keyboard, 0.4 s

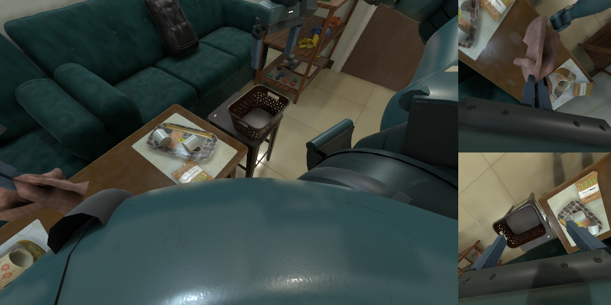R 119 250 480, 0 100 0, -84 0 -55, 110. L -359 267 116, 0 100 -1, -12 -1 -99, 3. Base. Head -33 57. Camera 1195, 0 84 55, 100 0 0

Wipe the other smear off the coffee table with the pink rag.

R> f38 L> f38 x3
